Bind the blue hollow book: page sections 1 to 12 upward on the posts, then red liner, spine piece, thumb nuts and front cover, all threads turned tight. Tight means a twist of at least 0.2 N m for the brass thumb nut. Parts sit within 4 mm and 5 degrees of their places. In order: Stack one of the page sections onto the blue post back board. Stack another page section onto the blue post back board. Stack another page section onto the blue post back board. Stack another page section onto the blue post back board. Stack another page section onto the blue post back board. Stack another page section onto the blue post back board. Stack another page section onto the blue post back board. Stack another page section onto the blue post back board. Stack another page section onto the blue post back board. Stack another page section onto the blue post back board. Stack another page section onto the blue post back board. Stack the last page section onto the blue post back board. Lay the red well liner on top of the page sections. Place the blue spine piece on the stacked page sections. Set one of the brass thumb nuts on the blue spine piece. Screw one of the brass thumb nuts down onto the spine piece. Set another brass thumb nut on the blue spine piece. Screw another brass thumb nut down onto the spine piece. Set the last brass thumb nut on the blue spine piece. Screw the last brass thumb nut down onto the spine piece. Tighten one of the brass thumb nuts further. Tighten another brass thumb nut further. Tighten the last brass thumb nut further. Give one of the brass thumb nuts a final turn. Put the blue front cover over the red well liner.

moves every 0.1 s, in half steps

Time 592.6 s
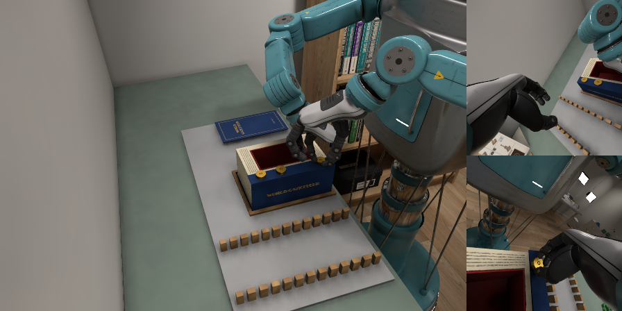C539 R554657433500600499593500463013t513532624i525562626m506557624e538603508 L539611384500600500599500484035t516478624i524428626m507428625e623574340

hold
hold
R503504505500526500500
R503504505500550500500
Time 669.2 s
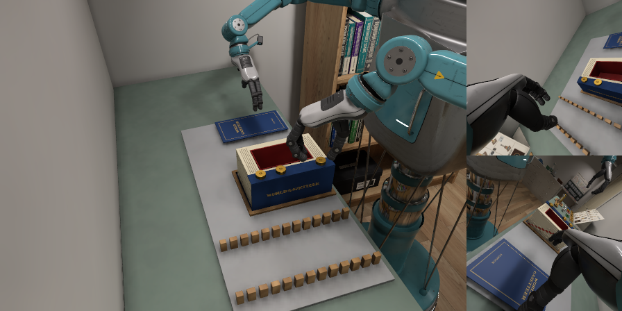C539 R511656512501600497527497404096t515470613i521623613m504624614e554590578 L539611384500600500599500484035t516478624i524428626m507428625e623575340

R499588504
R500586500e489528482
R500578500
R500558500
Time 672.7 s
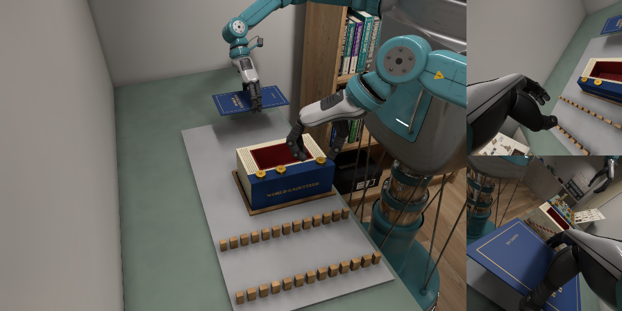C539 R511656512500600498527498404096t516479618i521613620m504613622e554590578 L539611384500600500599500484035t516478624i524428626m507428625e623574340

R512440462
R517468438
R523488417
R529496404e467490458
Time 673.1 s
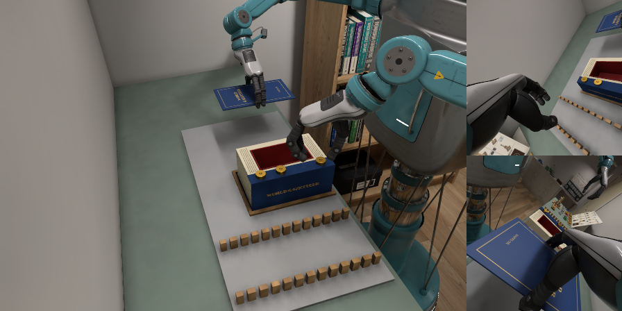C539 R514647502500600498527498404096t516479618i521613620m504613622e551587575 L539611384500600500599500484035t516478624i524428626m507428625e623574340

R531498399
R530498401
R530498401
R530500401e465490431
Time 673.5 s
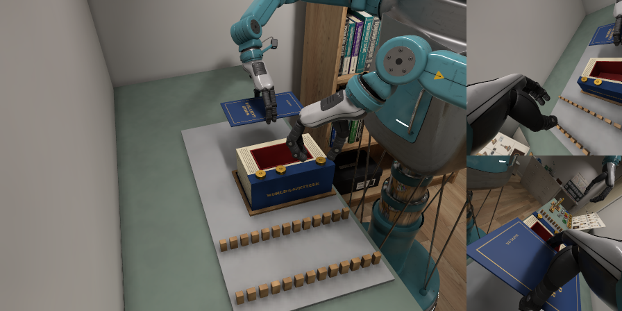C539 R521647478501600498527498404096t516479618i521613620m504613622e543586564 L539611384500600500599500484035t516478624i524428626m507428625e623574340

R531500399e466486425
R528498400e471488424
R529502406500502500500e475492423
R526504414
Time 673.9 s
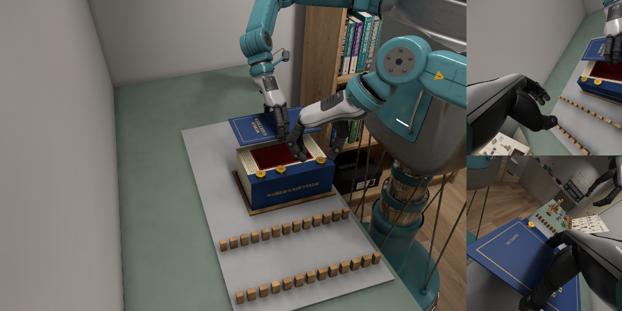C539 R527647457501600499527499404096t516479618i521613620m504613622e536583547 L539611384500600500599500484035t516478624i524428626m507428625e623574340

R520516433
R513528456
R506538479
R502540494
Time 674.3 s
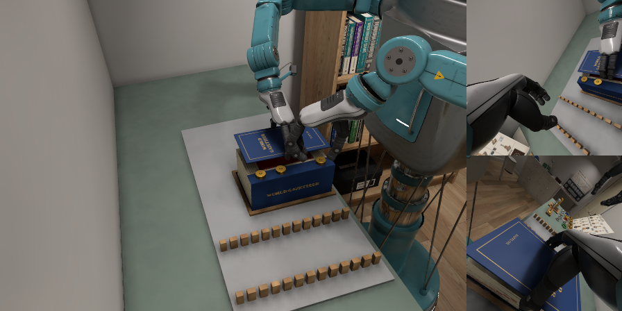C539 R530653447501600499527499404096t516479618i521613620m504613622e534586537 L539611384500600500599500484035t516478624i524428626m507428625e623574340

R499528502t499507502i499492503
R500514500
R500506500
hold
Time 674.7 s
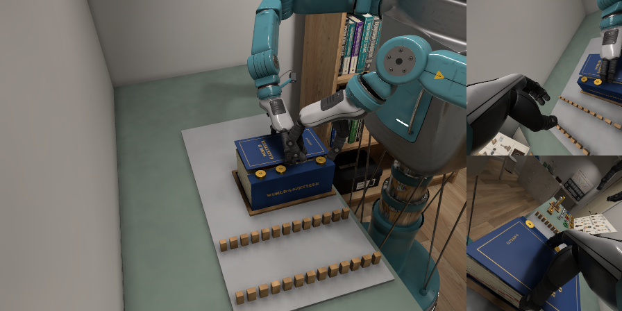C539 R530657447501600498527498404096t516480618i521613620m504613622e534588537 L539611384500600500599500484035t516478624i524428626m507428625e623574340

hold
hold
R500498500
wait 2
R500500500496500499500
R499500502495500496500
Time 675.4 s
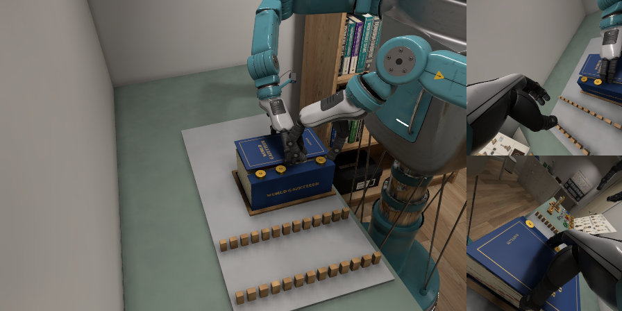C539 R530657447501600497527497404096t516480618i521614620m504613622e534589537 L539611384500600500599500484035t516478624i524428626m507428625e623574340

R499502502493500496500
R498502501491500495500
R498500499493500496500
R500500500497500497500
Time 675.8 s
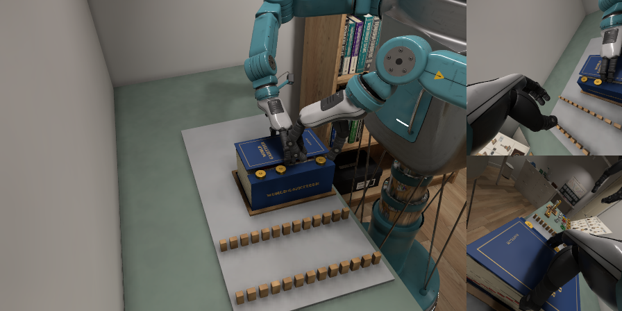C539 R530657447504600492527491404096t516480618i521614620m504613622e535592540 L539611384500600500599500484035t516478624i524428626m507428625e623574340

R500500500
hold
hold
Rt498506502i500492503m501494501
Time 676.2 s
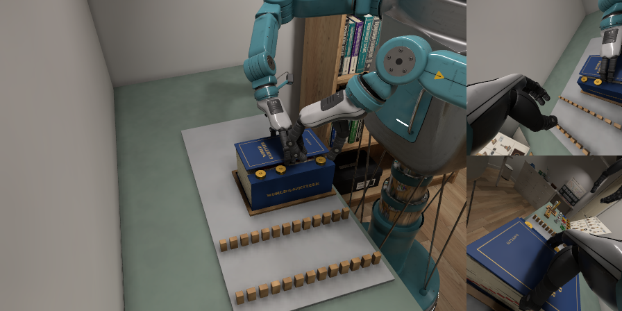C539 R530657447505600492526491404096t516480618i521614620m504613622e535593540 L539611384500600500599500484035t516478624i524428626m507428625e623574340

hold
hold
hold
R499500502
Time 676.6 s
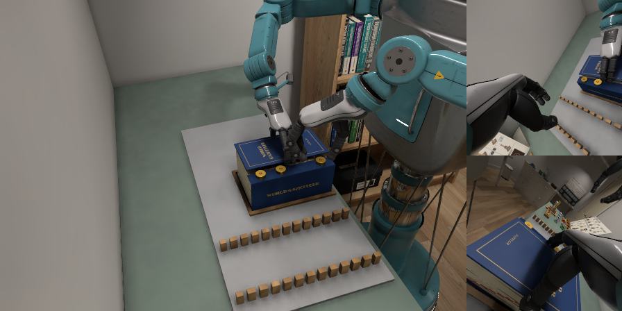C539 R530657447505600492526491404096t515480618i521613620m505613622e535592540 L539611384500600500599500484035t516478624i524428626m507428625e623574340

R499502502501498498500e499496498
R500504500
R500506500
R502508501
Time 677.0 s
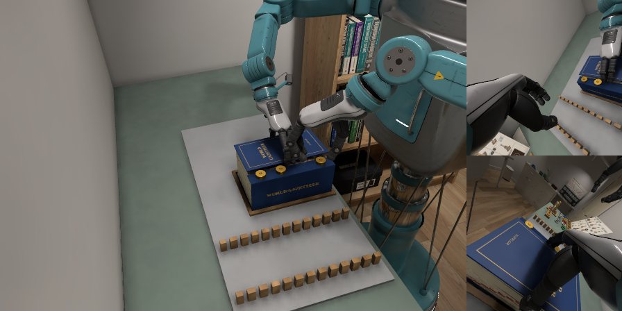C539 R530658447506600492527491404096t515480618i521613620m505613622e535592539 L539611384500600500599500484035t516478624i524428626m507428625e623575340

R502508501
R500506500t503505502i500494502m500496501
R500504500t499502501i500498501m500499500
Rt499500500i500501500m500501500
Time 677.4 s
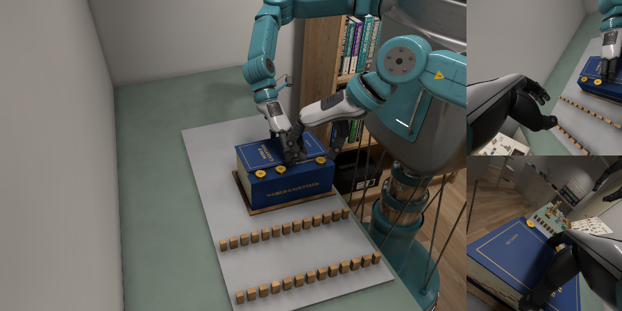C539 R530659447506599492527490404096t516479618i522614620m505613622e535593539 L539611384500600500599500484035t516478624i524428626m507428625e623574340

Rt499499499i500501499m500501499
Rt504497499i500501499m500502499
Rt501497498i500503498m500502498
Rt496498498m500503498
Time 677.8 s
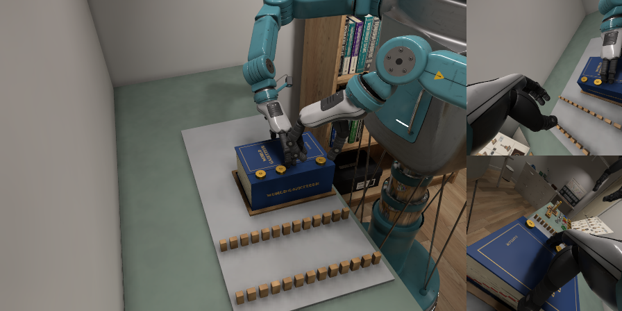C539 R530660447506599492527490404096t518476617i522616619m505616621e535593539 L539611384500600500599500484035t516478624i524428626m507428625e623575340

Rt496501500
Rt499501500i500502498m500502498
Ri500501499
R500498500
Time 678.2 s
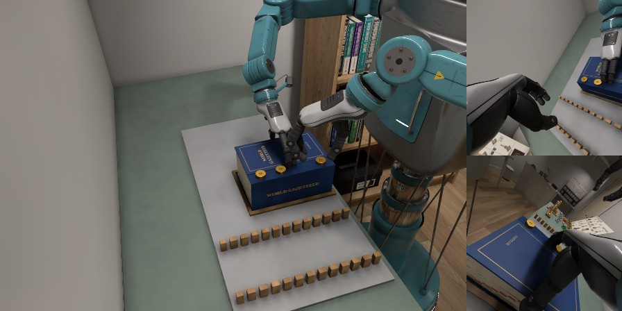C539 R530660447506600492527491404096t515477617i522618617m505618618e535593539 L539611384500600500599500484035t516478624i524428626m507428625e623574340

R500494500t501499500m499500500
R500486500502500501500t500501501i500496503m499497502
R502480499507500504500t500508505i500490506m500492506
R505476497512500508500t500512507i499486508m500488507
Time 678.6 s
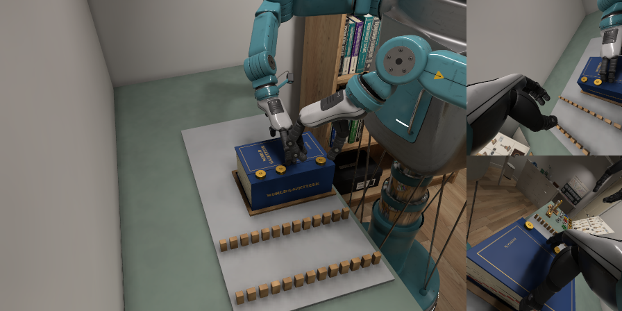C539 R530657447505600494527493404096t515478618i522615620m504615620e534591539 L539611384500600500599500484035t516478624i524428626m507428625e623574340

R505482497510502507500i499486506m500488505
R504490499506502506500i500493503m500494502
R500496500503500503500t500505502i500495501m500495501
Rm500495500
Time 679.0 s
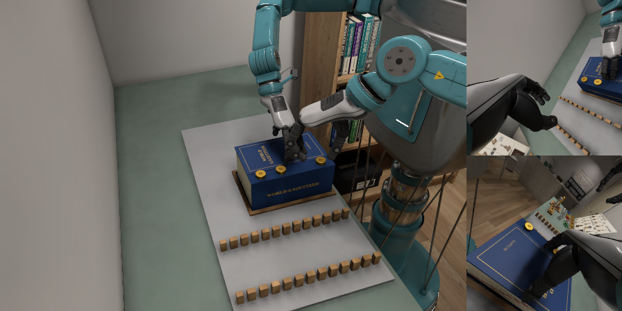C539 R531654447500600500527500404096t515489624i521600626m504604625e534586537 L539611384500600500599500484035t516478624i524428626m507428625e623574340

R500502500
R500506500t500502501m500501500
R500514500t500506501i500497500m500499500
R500518500t500502500i500501500m500499500
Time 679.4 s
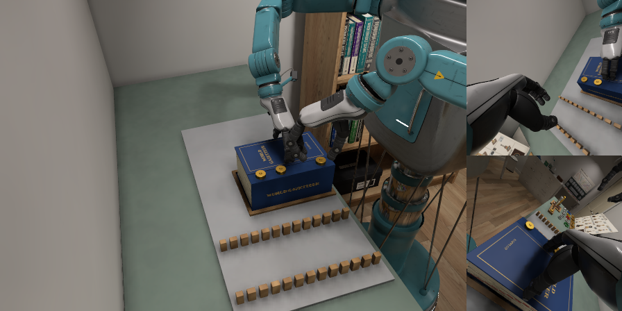C539 R531656447500600500527500404091t515494625i521598626m504601625e534587536 L539611384500600500599500484035t516478624i524428626m507428625e623574340

R500514500i500501500
R500510500t500498500
R499508502t500499500
hold
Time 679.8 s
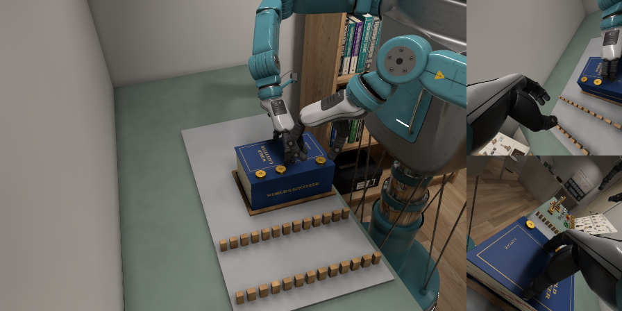C539 R531657447500600499527499404092t515493625i521600625m504600625e534588537 L539611384500600500599500484035t516478624i524428626m507428625e623574340

R499508504
R498508506
hold
Rm499499502
hold
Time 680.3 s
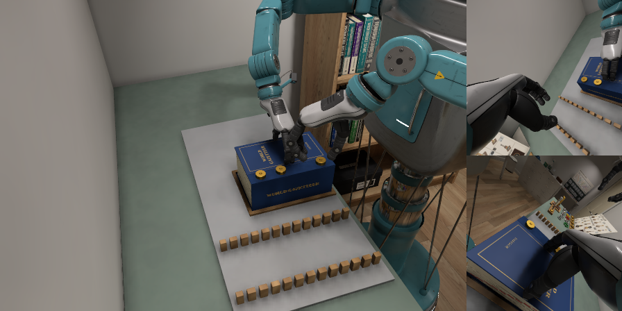C539 R531657447500600498527498404093t515493624i521600625m504602625e534588537 L539611384500600500599500484035t516478624i524428626m507428625e623575340

Rm499498502
hold
hold
R499496504m499497501
R499480504m499497500e501476498
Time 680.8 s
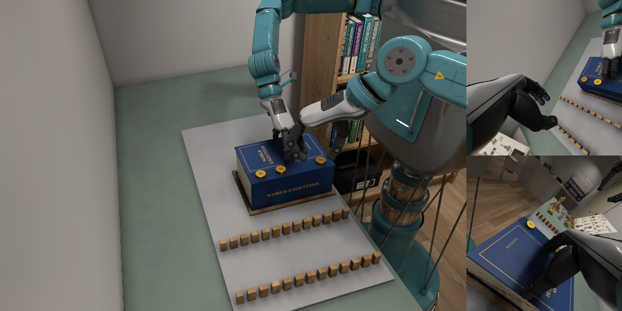C539 R531656448501600499527499404092t515493624i521600625m503600626e534588537 L539611384500600500599500484035t516478624i524428626m507428625e623575340

R495458509504504501500m500497500
R492444519502506501500m501501499
R483446541500514500500
R473454563500520500500
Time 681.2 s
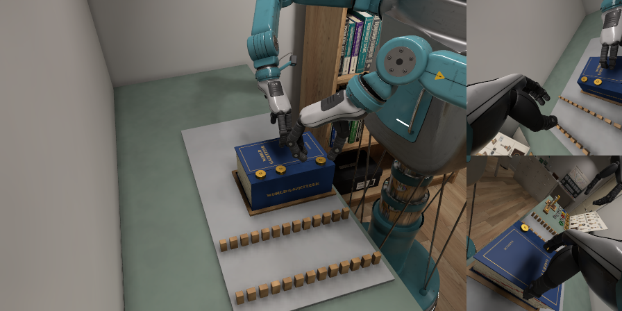C539 R528646454500600500520500402092t515493624i521600625m504600625e535581543 L539611384500600500599500484035t516478624i524428626m507428625e623574340

R466462577501524498500
R462464583501528498500e530476580
R459462586500528500500e535472578
R461462586502528501500e537482572
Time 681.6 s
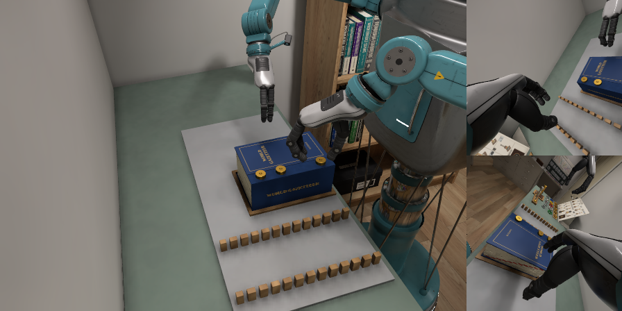C539 R520637472500600499500499400092t515493624i521600625m504600625e542576559 L539611384500600500599500484035t516478624i524428626m507428625e623574340

R461462586502528501500e540492569
R462464584500528500500e541494563
R467468576500526500500e537496551
R473474561502520499500e530496538
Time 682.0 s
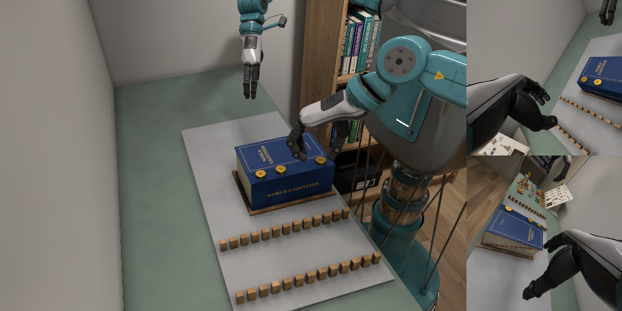C539 R513630489500600499480499402092t515493624i521600625m504600625e550574573 L539611384500600500599500484035t516478624i524428626m507428625e623574340

R480482538502512501500
R490492520500506500500
R496496507
hold
